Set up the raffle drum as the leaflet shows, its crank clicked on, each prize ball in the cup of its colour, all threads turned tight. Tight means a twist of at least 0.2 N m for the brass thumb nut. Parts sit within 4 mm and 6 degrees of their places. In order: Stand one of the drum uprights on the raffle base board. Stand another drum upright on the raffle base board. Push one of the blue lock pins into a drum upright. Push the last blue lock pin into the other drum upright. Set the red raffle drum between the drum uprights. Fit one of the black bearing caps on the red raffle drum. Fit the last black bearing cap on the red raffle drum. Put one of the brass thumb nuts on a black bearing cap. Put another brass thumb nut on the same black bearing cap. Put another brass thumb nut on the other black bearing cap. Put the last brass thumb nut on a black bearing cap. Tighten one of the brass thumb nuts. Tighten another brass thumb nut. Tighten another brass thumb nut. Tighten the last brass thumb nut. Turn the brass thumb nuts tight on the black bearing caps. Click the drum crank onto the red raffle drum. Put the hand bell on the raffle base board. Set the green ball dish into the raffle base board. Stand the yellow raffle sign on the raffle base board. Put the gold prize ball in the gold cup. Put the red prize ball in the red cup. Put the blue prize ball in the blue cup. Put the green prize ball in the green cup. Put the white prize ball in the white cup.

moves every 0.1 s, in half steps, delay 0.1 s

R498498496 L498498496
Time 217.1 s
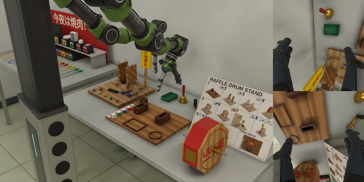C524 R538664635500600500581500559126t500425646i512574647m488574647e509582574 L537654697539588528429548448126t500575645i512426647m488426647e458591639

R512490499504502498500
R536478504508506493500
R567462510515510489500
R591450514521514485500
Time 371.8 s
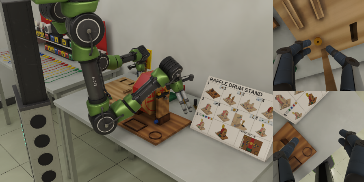C524 R549657566536593504511499401101t500440645i512558647m488558647e460647520 L500698727500600500475500597036t500527645i512474646m488474646e441632652

L498528496500488500500
L498540496500486500500
L498542496500488500500
L498538498500492500500
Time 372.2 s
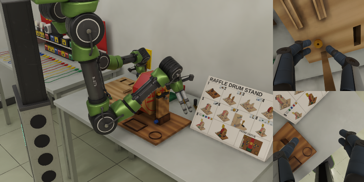C524 R549657566536593504511499401101t500440645i512558647m488558647e460647520 L500702727500600500470500595036t500527645i512474646m488474646e442631652

L498530498
L498518498
hold
hold
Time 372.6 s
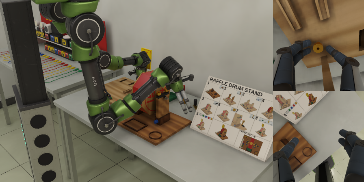C524 R549657566536593504511499401101t500440645i512558647m488558647e460647520 L499707727500600500468500595036t500527645i512474646m488474646e443630654

hold
Lt500496500i500503500m500503500
Lt500495500i500504500m500504500
hold
Lt500495500i500504500m500504500
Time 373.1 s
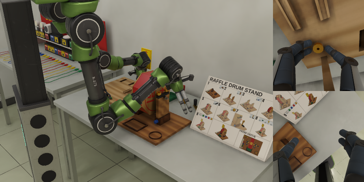C524 R549657566536593504511499401101t500440645i512558647m488558647e460647520 L499708727500600500468500595030t500524645i512477646m488476646e443630654

Lt500495500i500504500m500504500
Lm500504500
Lt500495500i500504500m500504500
L500496498t500495500m500504500
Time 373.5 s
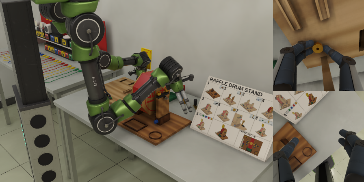C524 R549657566536593504511499401101t500440645i512558647m488558647e460647520 L499708727500600500468500595021t500519645i512481646m488481646e443630654

L500484498t500501500i500504500m500504500
L498470500500498500500t500499499i500499500m500501500
L486454507502492498500t500494498i500503499m500503499
L471442518502484498500t500488496i500505498m500506498
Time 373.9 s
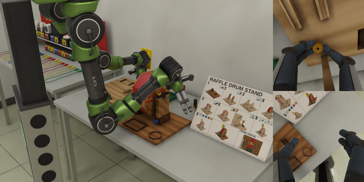C524 R549657566536593504511499401101t500440645i512558647m488558647e460647520 L500705727500600500467500594019t500518645i512482646m488482647e443630653

L448430535504474496500t500486495i500509497m500509497
L429422553504468496500t500489496
L418420564506464496500t500489496i500510497m500510496
L418424568506462496500
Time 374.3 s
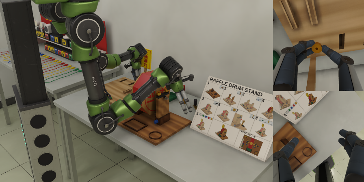C524 R549657566536593504511499401101t500440645i512558647m488558647e460647520 L491694733502600502454499589015t500515645i512482646m488482647e439632653

L426434563504466496500
L438442556504470498500
L453454543502478498500
L464464532502482500500
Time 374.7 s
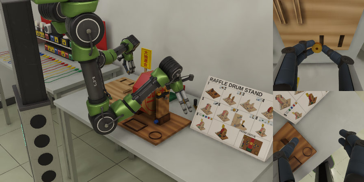C524 R549657566536593504511499401101t500440645i512558647m488558647e460647520 L479683744504600505438499578015t500515645i512483646m488483646e435631658

L477478518
hold
hold
hold
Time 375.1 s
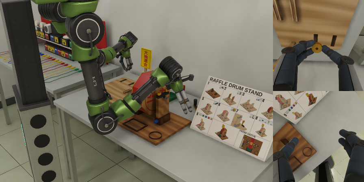C524 R549657566536593504511499401101t500440645i512558647m488558647e460647520 L476680747504600506433498574015t500515645i512483646m488483646e435630661

hold
L500496498
R498490498e502490502 L500488498e502488502
R498474498e502474502 L500472498e502472502
R500454498e504458502 L498454498e502456502
R500438496e508448503 L498438498e502446502
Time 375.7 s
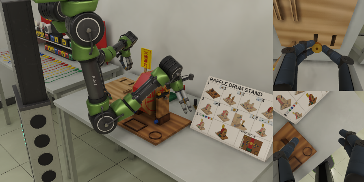C524 R549655566536593503511499401101t500440645i512558647m488558647e460646520 L476678747504600506433498574015t500515645i512483646m488483646e435628661

R498434496e508444503 L498432498e502444502
R498438496e506446502 L498436498e502444502
R498444498e504446502 L498440498e502444502
R500446498e502446502 L498444498e502444502
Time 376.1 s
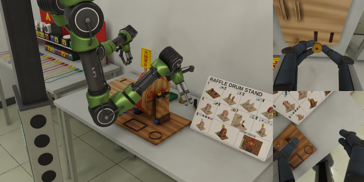C524 R549645566536593504511499401101t500440645i512558647m488558647e460637521 L476668747504600506433498574015t500515645i512483646m488483646e435620661

R500454498e498446500 L500452498t500490496i500511496e502444502
R498468498e496456498 L500468498e502454500
hold
hold
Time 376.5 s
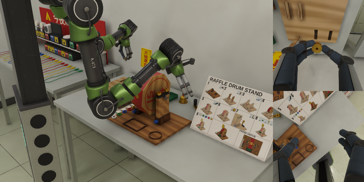C524 R549637566536593504511499401101t500440645i512558647m488558647e460628520 L476661747504600506433498574015t500515645i512483646m488483646e435611661

hold
R500498498
hold
hold
L506496476500508500500
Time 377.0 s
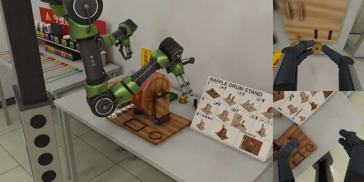C524 R549637566536593503511499401101t500440645i512558647m488558647e460627520 L476660747504600506433498574015t500515645i512483646m488483646e435610661

L517494451498518502500
L529494420498530504500
L536494401498538504500
L541494387498542506500
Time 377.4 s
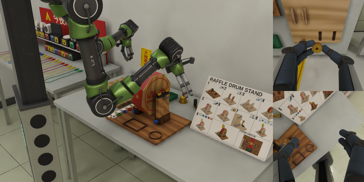C524 R549637567536593503511499401101t500440645i512558647m488558647e460627520 L479660739503600505442498581015t500515645i512483646m488483646e434612657

L540492381496546506500
L540492379496546506500
L540490379498548504500
L540490379498548502500
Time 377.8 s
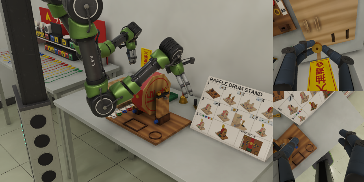C524 R549637566536593503511499401101t500440645i512558647m488558647e460627520 L486659720500600503464497593015t500515645i512483646m488483646e431618645

L538490379498548502500
L536490379498546502500
L534490378498546502500
L534490378498548500500
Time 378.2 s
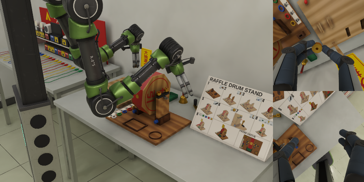C524 R549637566536593504511499401101t500440645i512558647m488558647e460627520 L493657700500600503491497600015t500515645i512483646m488483646e427623634

L532490378496548500500
L530490378496548500500
L526490380496546500500
L525490386498544498500
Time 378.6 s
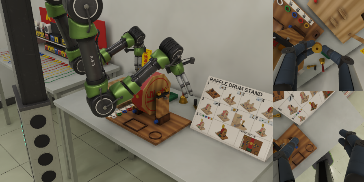C524 R549637566536593504511499401101t500440645i512558647m488558647e460627520 L499656680499600502518498598015t500515645i512483646m488483646e422625626

L521490394498542498500
L518494409498538498500
L515498425498532500500
L511508447498522500500
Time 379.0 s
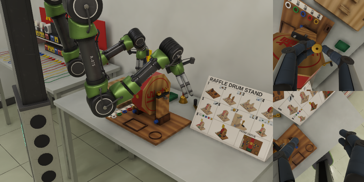C524 R549637566536593504511499401101t500440645i512558647m488558647e460627520 L503655663500600501541499591015t500515645i512483646m488483646e418626621

L506518468
L501518486498506500500
hold
hold
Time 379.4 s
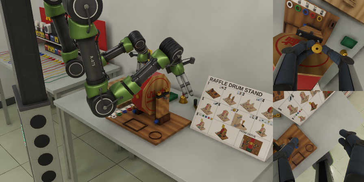C524 R549637566536593504511499401101t500440645i512558647m488558647e460627520 L505657658500600500548500588015t500515645i512483646m488483646e416626620

hold
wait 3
L498502500
L500508500
L500512500
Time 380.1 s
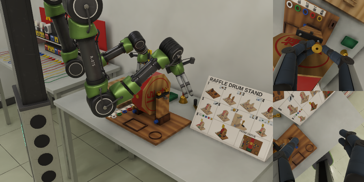C524 R549637566536593504511499401101t500440645i512558647m488558647e460627520 L505658658500600500548500588015t500515645i512483646m488483646e416626620

L500514500
L498514502
L498514502
L498512502
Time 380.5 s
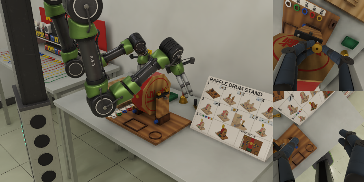C524 R549637566536593504511499401101t500440645i512558647m488558647e460627520 L505660658500600500548500588015t500515645i512483646m488483646e416627620

L498512500
L498512500
L498514500t500491497i500511496
L498514500
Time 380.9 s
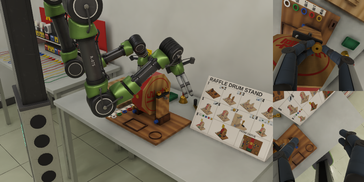C524 R549637566536593504511499401101t500440645i512558647m488558647e460627520 L505663659500600500548500588015t500515645i512483646m488483646e415627620

L498514500
L498514498500502498500
L500510498500516498500
L500504498500530500500
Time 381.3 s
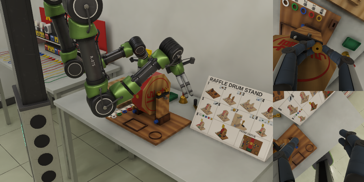C524 R549637566536593504511499401101t500440645i512558647m488558647e460627520 L505665658500600500549500587015t500516645i512484646m488483646e415627620

L498502500500542500500
L498502500500546500500
L498502500500548500500
L500502500500546500500
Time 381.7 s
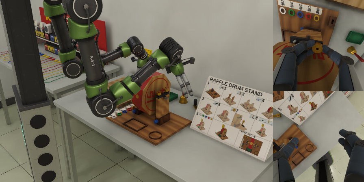C524 R549637566536593504511499401101t500440645i512558647m488558647e460627520 L505665658500600500567500574015t500516645i512484646m488484645e413627619

L500502500500534498500
L498502500500520498500
L498502500
hold
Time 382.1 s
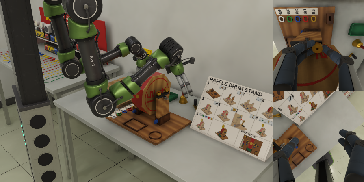C524 R549637566536593504511499401101t500440645i512558647m488558647e460627520 L505665658500600500579500561015t500516645i512484646m488484645e411627619

hold
hold
L498498500
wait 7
L498502500t500492497i500507497m500506498
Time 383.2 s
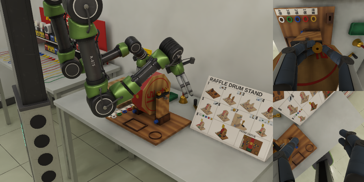C524 R549637566536593504511499401101t500440645i512558647m488558647e460627520 L505665658501600500580500561015t500516645i512483645m488483646e411627619

Lt500498499i500502499m500502499
L498504500t500501500i500499500m500499500
L498500500t500502500i500498500m500498500
L496478502500498500500t500503500i500497500m500497500
L490456507500494500500t500505500i500496500m500496500
L472454524500482500500t500509500i500493501m500491501
L449470541500468500500
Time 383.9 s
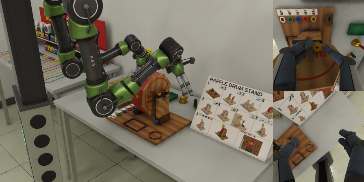C524 R549637566536593504511499401101t500440645i512558647m488558647e460627520 L505661659501600500578500562025t500521645i512479646m488479646e411627619

L432494557500458502500m500496501
L426508565500452502500
L426522569500452502500m500501500
L426530571500450502500
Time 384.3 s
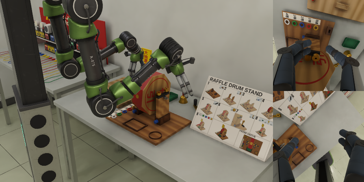C524 R549637566536593504511499401101t500440645i512558647m488558647e460627520 L494660668500600500562500579036t500527645i512475646m488473647e408627619

L429536575502450502500
L427540575502450502500
L427544575502450502500
L427546575502452502500
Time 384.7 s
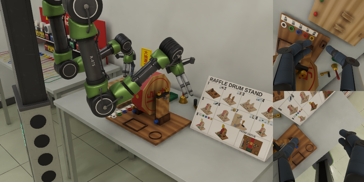C524 R549637566536593504511499401101t500440645i512558647m488558647e460627520 L482666680500600499537501593036t500527645i512475646m488474647e405627618

L427546575502452502500
L427546575500450502500
L427546575500450502500
L425544573500450502500
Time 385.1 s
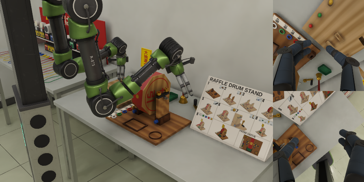C524 R549637566536593504511499401101t500440645i512558647m488558647e460627520 L470674693499600499510501600036t500527645i512475646m488474647e405627618

L424546571502450502500
L424544571502450502500
L424544571502450502500
L424544569502452500500
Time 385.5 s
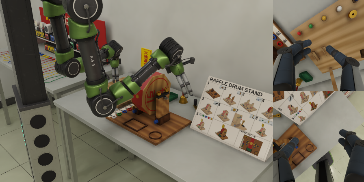C524 R549637566536593504511499401101t500440645i512558647m488558647e460627520 L458682705499600499481501598036t500527645i512475646m488474647e407627621

L424544569502452500500
L424544569502452500500
L426542567502452500500
L430540563502454500500
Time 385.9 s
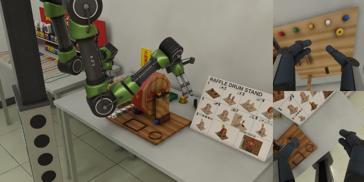C524 R549637566536593504511499401101t500440645i512558647m488558647e460627520 L446690717499600499454501589036t500527645i512475646m488474647e409627627

L437534554502460500500
L445530546502466500500
L456522535502474500500
L468516526502480500500
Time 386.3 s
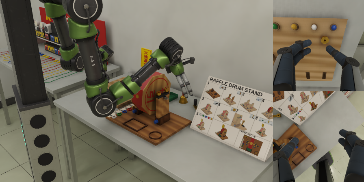C524 R549637566536593504511499401101t500440645i512558647m488558647e460627520 L435696726500600499435501576036t500527645i512475646m488474647e411625635

L479508513
hold
hold
hold
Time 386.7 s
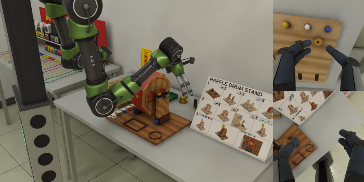C524 R549637566536593504511499401101t500440645i512558647m488558647e460627520 L432698729500600500430500572036t500527645i512475646m488474647e412625638

hold
L500504500500490500500
L500510500500480500500
L498518500502470500500
L498524498502466500500
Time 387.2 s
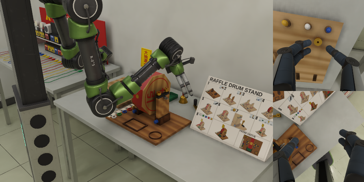C524 R549637566536593504511499401101t500440645i512558647m488558647e460627520 L432699729500600500426500567036t500527645i512475646m488474647e412624639

L498532498500468500500
L498536498500474500500
L498536496500484500500
L498528498
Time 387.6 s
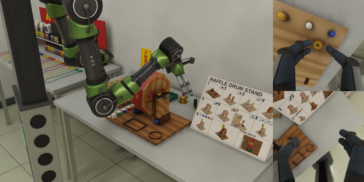C524 R549637566536593504511499401101t500440645i512558647m488558647e460627520 L432704729500600500415500553036t500527645i512475646m488474647e414623643

L500518498
hold
hold
hold
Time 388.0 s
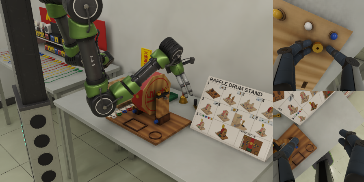C524 R549637566536593504511499401101t500440645i512558647m488558647e460627520 L432707729500600500414500552036t500527645i512475646m488474647e415622645

Lt500496500i500504500m500505500
Lt500495500i500505500
Lm500505500
Lt500495500i500505500m500505500
Lt500495500i500505500m500505500
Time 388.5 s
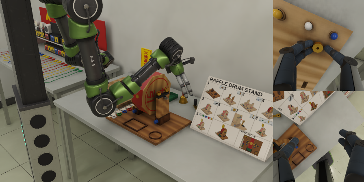C524 R549637566536593504511499401101t500440645i512558647m488558647e460627520 L432707729500600500414500552027t500523645i512479646m488479647e415622645

Lt500495500i500505500m500505500
Lt500495500i500505500m500505500
L498496498t500501500i500501500m500505500
L498484498t500501500m500503500
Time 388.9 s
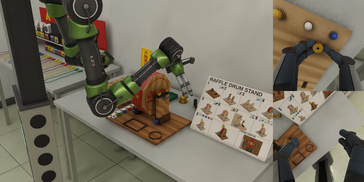C524 R549637566536593504511499401101t500440645i512558647m488558647e460627520 L432707729500600500414500552018t500518646i512483647m488484647e415622645

L500472496t500494498i500504498m500503498
L509460487500506502500t500488496i500507497m500505497
L520454473498514502500i500507498
L539448455496526504500m500506498
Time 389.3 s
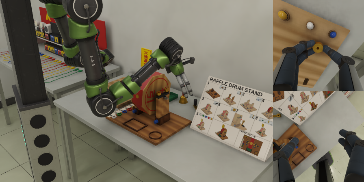C524 R549637566536593503511499401101t500440645i512558647m488558647e460627520 L433703728499600500415499553016t500517645i512483646m488485646e414623643

L556446440496536504500t500492497i500508498
L567446425496542506500t500492497i500509497m500507498
L573444417496546506500t500490496i500510496m500508497
L574442413496548504500t500489496i500511496m500509497
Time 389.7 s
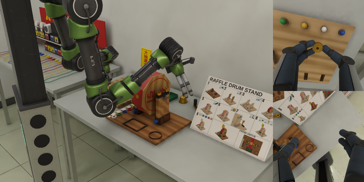C524 R549637566536593503511499401101t500440645i512558647m488558647e460627520 L442695718496600499428498569015t500517645i512483647m488485646e413625635

L574442411496548502500
L574440407496548500500
L572440405496548500500
L570440403496550500500
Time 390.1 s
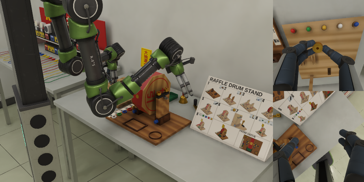C524 R549637566536593503511499401101t500440645i512558647m488558647e460627520 L455685704494600498449498586015t500516645i512483646m488485646e410627626

L570440405496550498500
L568442405496548496500
L566442405496548496500
L564444406498548496500
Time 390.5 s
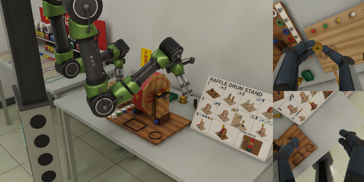C524 R549637566536593504511499401101t500440645i512558647m488558647e460627520 L467675688494600499475500597015t500516645i512483646m488485646e407627620

L562446404498548496500
L560448406498548496500
L558450406498550496500
L556452408498550494500
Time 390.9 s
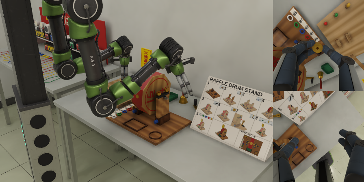C524 R549637566536593504511499401101t500440645i512558647m488558647e460627520 L477666673495600499503501600015t500516645i512483646m488485646e404628617

L554456408498548494500
L552458412498546494500
L551462417500544496500
L543468427500538496500
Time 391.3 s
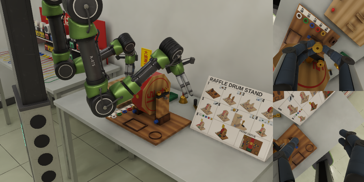C524 R549637566536593504511499401101t500440645i512558647m488558647e460627520 L487659658498600500530501595015t500516645i512483646m488485646e404628617

L538478439500532496500t500491497i500510497m500507498
L525494458500522496500t500492497i500509497m500506498
L516508475500514496500t500493498i500508497
L505512488
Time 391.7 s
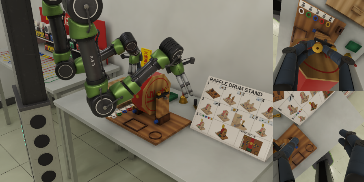C524 R549637566536593504511499401101t500440645i512558647m488558647e460627520 L493656649500600501546500589015t500517645i512483647m488485646e405627617

hold
L498502498498502500500
hold
hold
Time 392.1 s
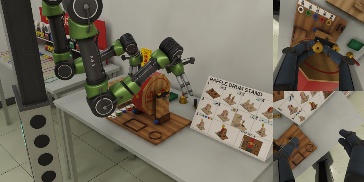C524 R549637566536593504511499401101t500440645i512558647m488558647e460627520 L494658648500600500548500588015t500517645i512484646m488485646e404628617

hold
L498502500
L498506500
L498510500
L498512500
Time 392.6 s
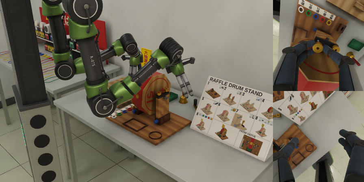C524 R549637566536593504511499401101t500440645i512558647m488558647e460627520 L494658648500600500549500587015t500517645i512484646m488485646e404628617

L498514500
L498514500
L498514500
L498514498
